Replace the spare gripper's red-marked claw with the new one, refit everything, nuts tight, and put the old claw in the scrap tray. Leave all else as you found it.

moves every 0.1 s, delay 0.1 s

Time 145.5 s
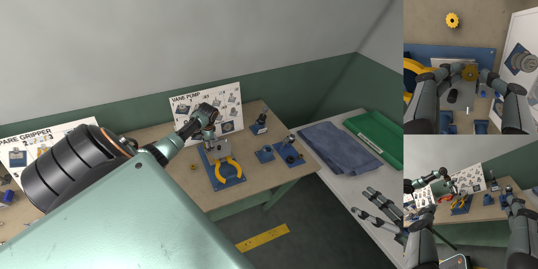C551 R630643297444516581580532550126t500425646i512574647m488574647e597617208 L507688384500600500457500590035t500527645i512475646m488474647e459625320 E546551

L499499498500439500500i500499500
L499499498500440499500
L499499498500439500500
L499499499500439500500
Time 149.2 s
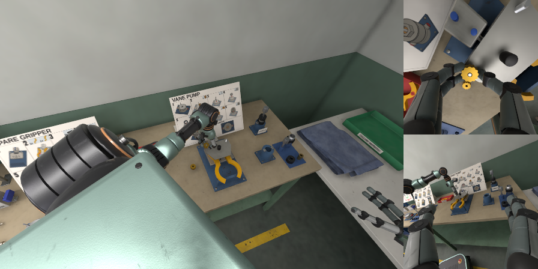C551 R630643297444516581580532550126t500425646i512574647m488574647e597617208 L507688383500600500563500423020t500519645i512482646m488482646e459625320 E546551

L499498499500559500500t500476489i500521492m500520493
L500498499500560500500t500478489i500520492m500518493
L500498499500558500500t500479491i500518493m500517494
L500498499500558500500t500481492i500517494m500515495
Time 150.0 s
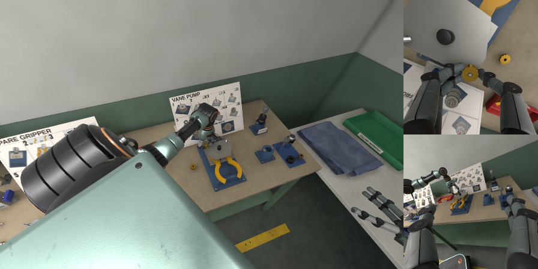C551 R630643297444516581580532550126t500425646i512574647m488574647e597617208 L507688383500600500423500436020t500520645i512482646m488482646e459625320 E546551

L500498499500559500500
L500498499500560500500
L500498499500560501500
L500498499500559501500
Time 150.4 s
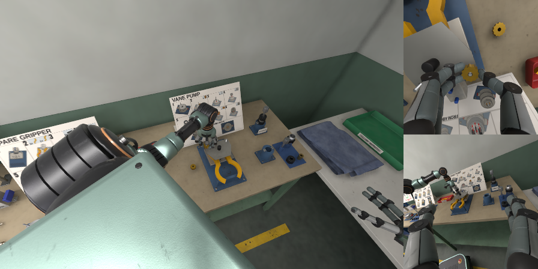C551 R630643297444516581580532550126t500425646i512574647m488574647e597617208 L507688384500600500401500515020t500520645i512482646m488483646e458625320 E546551

L500498498500555500500t500475488i500522491
L499498498500536500500
L499498498500515500500
hold
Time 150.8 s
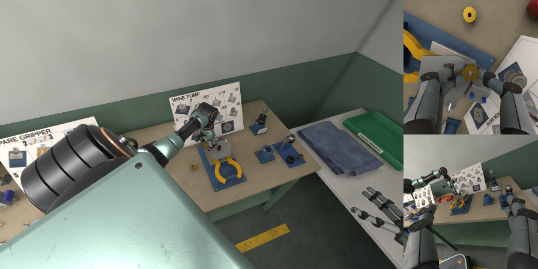C551 R630643296444516581580532550126t500425646i512574647m488574647e597617208 L507688384500600500434500575020t500520645i512481647m488484646e459625320 E546551

hold
L498499497500522500500m500515494
L498499497501544500500
L497499497501556501500t500476489m500512495
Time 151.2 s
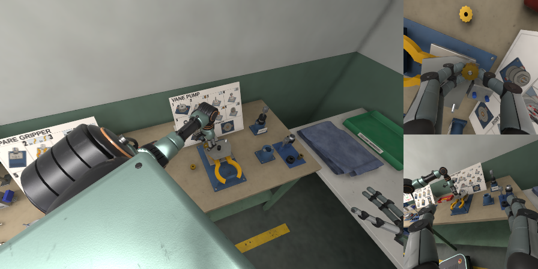C551 R630643296444516581580532550126t500425646i512574647m488574647e596617207 L508688384501600500445500583018t500519645i512481647m488486645e459625320 E546551

L496499497500557501500t500477489i500525490m500509496
L493499498500557501500t500479490i500526489m500503498
L493499498500554501500t500481491i500522492m500499500
L491499500501535501500t500483493i500522492m500494502
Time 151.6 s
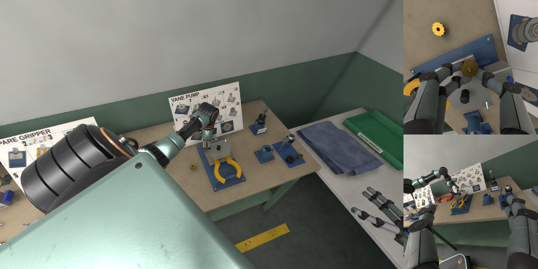C551 R630643296443515581580533550126t500425646i512574647m488574647e595617208 L508688383501600500530500595012t500516644i512478647m488496642e458625320 E546551

Lt500484493i500526490
Li500527489m500494503
Lt500485493m500497501
Lt500486494i500524491m500501500
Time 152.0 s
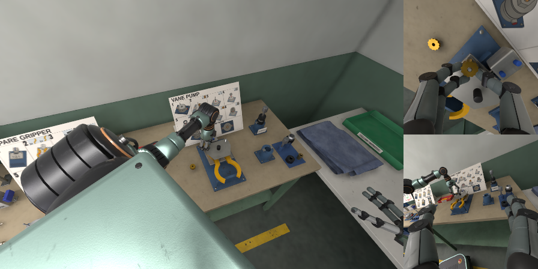C551 R630643297444515581580532550126t500425646i512574647m488574647e596617208 L509688383501600500549500587015t500516644i512478647m488490644e458625321 E546551

Lt500494498i500511497m500501500
Lt500501500i500499500
Lt500502500i500498500m500499500
Lt500502500i500497500m500497500
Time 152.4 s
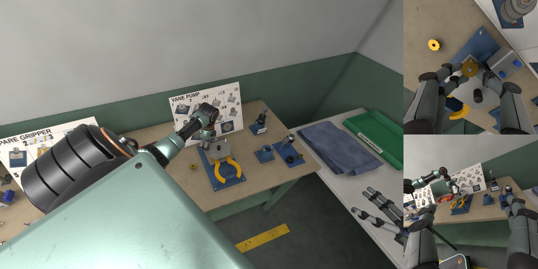C551 R630643297444515581580532550126t500425646i512574647m488574647e596617208 L508688383501600500550500587018t500519644i512477648m488490645e458625321 E546551

L493500502500490501500t500502500i500496500m500496500
L493500502500477501500t500506500i500495500m500487501
L493500502500469501500t500508500i500498499m500484501
L495500501500466501500t500508500i500500499m500483501
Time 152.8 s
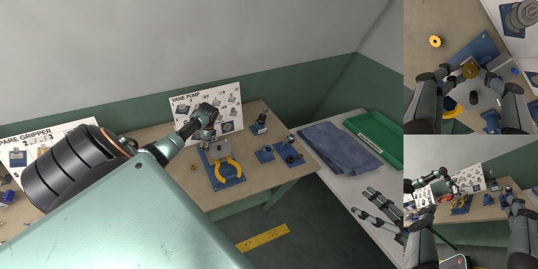C551 R630643297444516581580532550126t500425646i512574647m488574647e596617208 L507688384500600500526500597032t500525645i512472647m488479645e459625321 E546551

L498500500500475500500t500503501m500490501
L500499499500488500500m500498501
Lm500502501
hold
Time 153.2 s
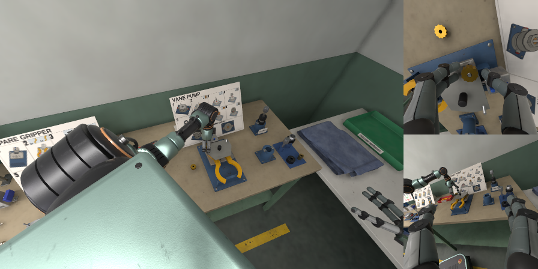C551 R630643297444516581580532550126t500425646i512574647m488574647e597617208 L507688384500600500504500600038t500528645i512473647m488471646e459625321 E546551

Lm500502500
hold
hold
Lt500494500i500506500m500506500
L499499499t500497500i500502500m500501500
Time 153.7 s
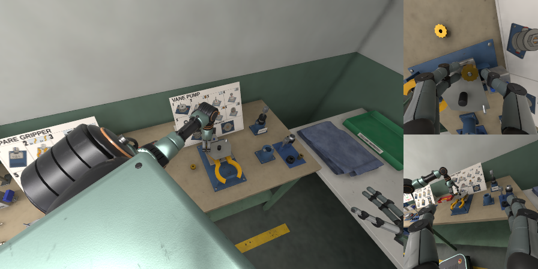C551 R630643297444516581580532550126t500425646i512574647m488574647e597617208 L508688384500600500504500600037t500528646i512473647m488473647e459625321 E546551

Lt500490497i500508498m500507498
Lt500497500i500503500m500503500
L499499499t500496500i500505500m500504500
L499499499501502500500t500502501i500503501m500503501
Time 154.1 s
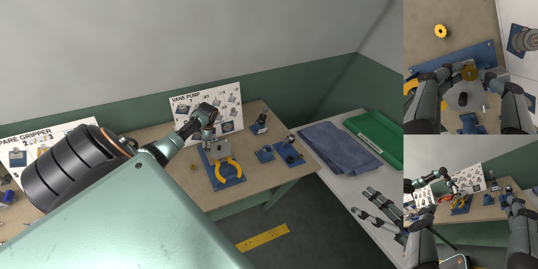C551 R630643297444516581580532550126t500425646i512574647m488574647e597617208 L507688384500600500504500600025t500521645i512479646m488479646e459625321 E546551

L499499498501513500500i500501500m500504500
L500499498500525500500t500497499i500502499m500501499
L500499499500532500500t500482493i500513495m500510496
L499499500500531500500t500472487i500520492m500517493
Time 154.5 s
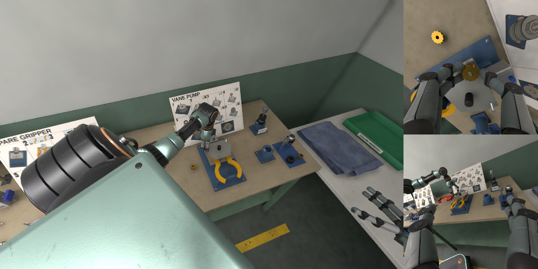C551 R630643297444516581580532550126t500425646i512574647m488574647e597617208 L508688384500600500533500594022t500521645i512481646m488481646e459625320 E546551

L499499499500520500500m500517494
Lt500474488i500521492m500518493
Lt500472486i500524491m500521492
Lt500469483i500526489m500523490
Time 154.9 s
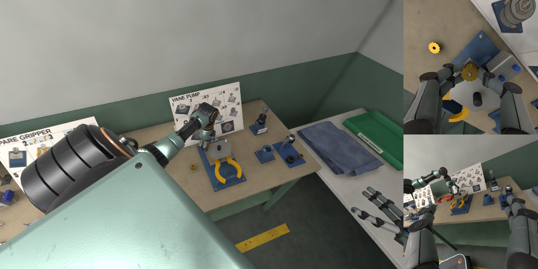C551 R630643296444516581580532550126t500425646i512574647m488574647e596617208 L507688384500600500549500587019t500519644i512481646m488482645e459625320 E546551

Lt500468482i500527488m500524490
Li500526488
Lm500523490
hold
Lt500479490i500517493m500515494
Lt500495498i500504499m500504499
Lt500501500i500499500m500499500
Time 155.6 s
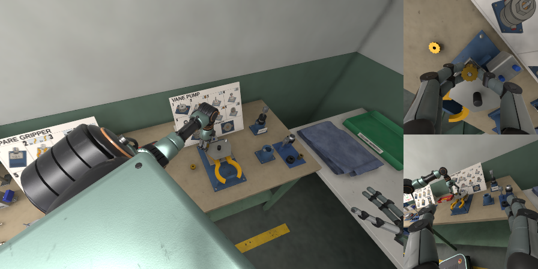C551 R630643296444516581580532550126t500425646i512574647m488574647e597617208 L507688384500600500549500587021t500520644i512481646m488482646e459625320 E546551

Lt500502500i500498500m500498500
L499499499500494500500t500502500i500497500m500496500
L499499500500474500500t500504500i500495500m500495500
L499499500500455500500t500505500i500495500m500494500
L499499499500446500500t500505501m500495501
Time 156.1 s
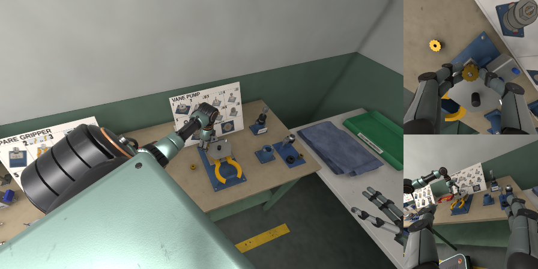C551 R630643297444516581580532550126t500425646i512574647m488574647e597617208 L507688384500600500535500594027t500523645i512478646m488479646e459625320 E546551

L499499499500445500500t500503501
L499499499500444500500i500498501
L499499499501444500500i500499500
L499499499501445500500
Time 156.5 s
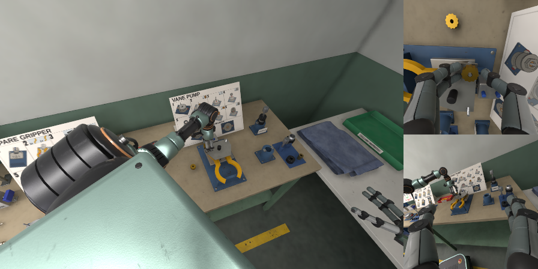C551 R630643297444516581580532550126t500425646i512574647m488574647e597617208 L507688384500600500450500587036t500528646i512474647m488474647e459625320 E546551

L499499498500444500500
L499499498500444500500
L499499499500450500500
L499499499500470500500
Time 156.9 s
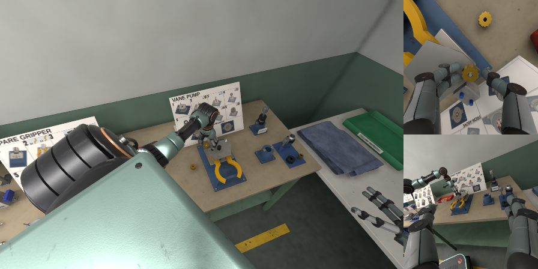C551 R630643297444516581580532550126t500425646i512574647m488574647e597617208 L507688384499600500406499535036t500528646i512474646m488474647e459625320 E546551

L499499499500489499500
hold
L499499499500500500500
Lt500494500i500505500m500505500
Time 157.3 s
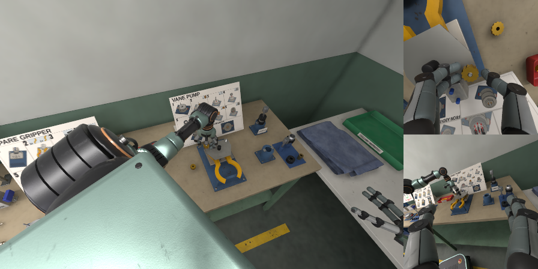C551 R630643297444516581580532550126t500425646i512574647m488574647e597617208 L507688384500600500400500509037t500528646i512474646m488474647e458625320 E546551

Lt500489500i500510500m500507500
Lt500494500m500505500
Lt500494500i500504500m500505500
Lt500497499
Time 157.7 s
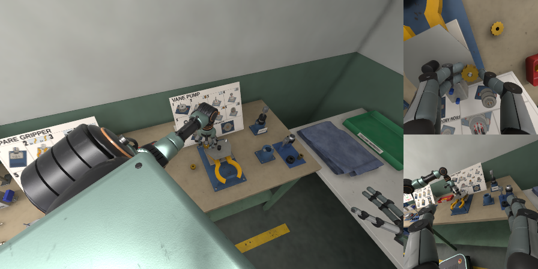C551 R630643297444516581580532550126t500425646i512574647m488574647e597617208 L507688384500600500400500509024t500521646i512480647m488479647e459625320 E546551

Lt500484493i500511496m500511496
L499499499500507500500t500473487i500520492m500519492
L500499499500527500500i500520492m500519492
L500499500500545500500t500478490i500517493m500515494
L500498499500554500500t500476489i500519493m500517494
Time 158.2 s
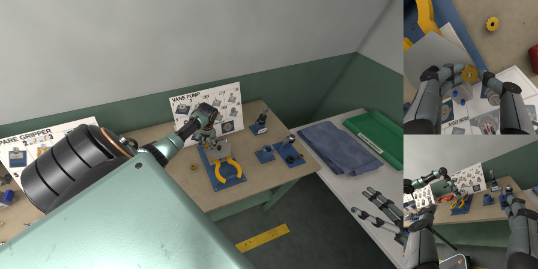C551 R630643297444516581580532550126t500425646i512574647m488574647e597617208 L507688384500600500405500532020t500519645i512481646m488482646e459625320 E546551

L499498497500551500500t500474487i500523491m500517493
L499499496500531500500t500473486i500524490
L497499495t500474488i500525490m500513495
L496499495t500476488m500509496
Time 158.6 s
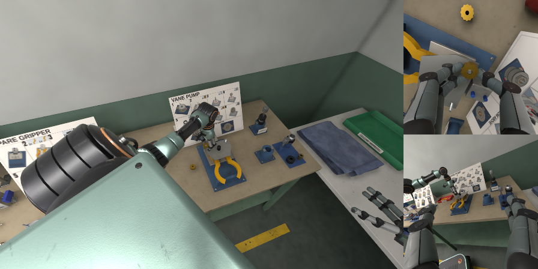C551 R630643296444516581580533550126t500425646i512574647m488574647e596617207 L507688384500600500436500577017t500518645i512479647m488487645e458625320 E546551

L496499495500501500500i500524490
Lt500477489m500508496
Li500524491m500508497
Lt500485494i500516495m500505498
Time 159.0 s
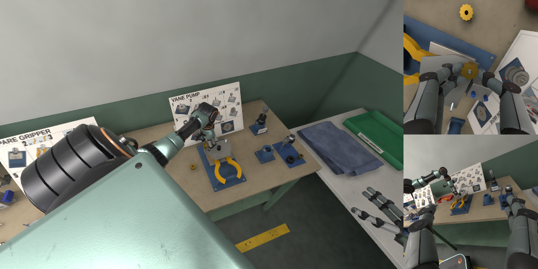C551 R630643296444516581580532550126t500425646i512574647m488574647e596617207 L507688384501600501437500577018t500518645i512479647m488486645e458625320 E546551

Lt500496499i500504499m500501500
Lt500501500i500499500m500499500
Lt500502500i500498500m500498500
Lt500503500i500497500m500497500
Lt500504500i500495500m500493500
Lt500509500i500494500m500487500
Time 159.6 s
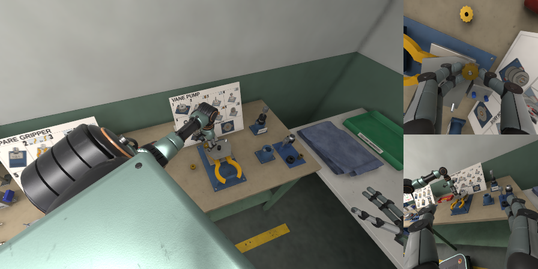C551 R630643296444516581580532550126t500425646i512574647m488574647e596617208 L507688384500600501437500578027t500523645i512475647m488481646e458625320 E546551

Lm500486500
Lm500491501
Lt500502500m500497501
L500498499
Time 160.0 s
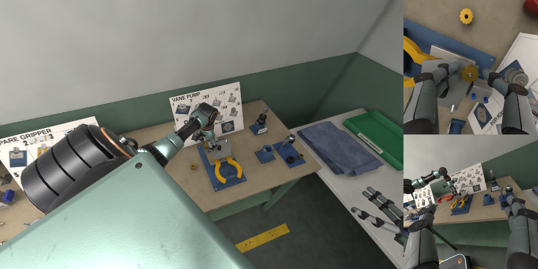C551 R630643297444516581580532550126t500425646i512574647m488574647e597617208 L507688384500600500437500578043t500530645i512472647m488469647e459625320 E546551

L500494499i500499500m500502500
L499488499
L498481499500498500500m500501500
L496478496501494500500
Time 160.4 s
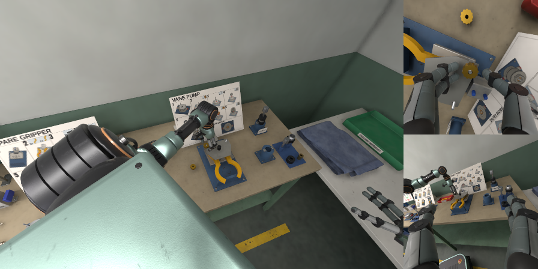C551 R630643297444516581580532550126t500425646i512574647m488574647e597617208 L507684384500600500436500577042t500530645i512471647m488471647e457624321 E546551

L493482492503485499500
L488489487505474497500
L484496482507463495500
L480499478508456494500
